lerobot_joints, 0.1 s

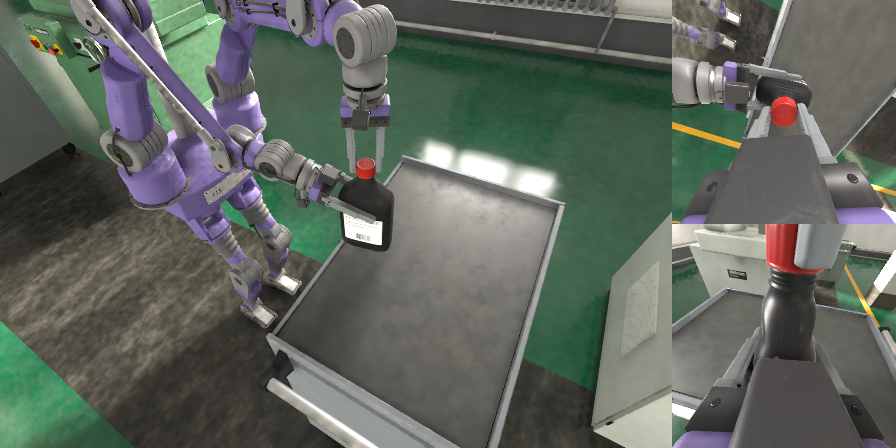R joints -11 21 146 -2 15 1, 590 -56 983, 92 18 -34, 19 -98 -1, 57. L joints -22 38 77 -2 86 141, 573 -59 1095, 0 0 -100, 88 48 0, 39. Torso joints 324. Camera 835 -537 1542, -39 54 -75, 85 52 -7
{"right_j1.pos": -11.2, "right_j2.pos": 20.9, "right_j3.pos": 145.8, "right_j4.pos": -1.7, "right_j5.pos": 15.4, "right_j6.pos": 1.1, "right_grip.pos": 72, "left_j1.pos": -22.4, "left_j2.pos": 37.7, "left_j3.pos": 77.0, "left_j4.pos": -1.8, "left_j5.pos": 85.7, "left_j6.pos": 141.2, "left_grip.pos": 48, "t1.pos": 324.1}

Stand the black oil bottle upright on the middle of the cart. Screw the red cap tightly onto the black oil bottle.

{"right_j1.pos": -11.3, "right_j2.pos": 20.6, "right_j3.pos": 145.7, "right_j4.pos": -1.7, "right_j5.pos": 15.4, "right_j6.pos": 1.2, "right_grip.pos": 59, "left_j1.pos": -22.4, "left_j2.pos": 37.3, "left_j3.pos": 78.3, "left_j4.pos": -1.8, "left_j5.pos": 85.7, "left_j6.pos": 141.2, "left_grip.pos": 36, "t1.pos": 324.2}
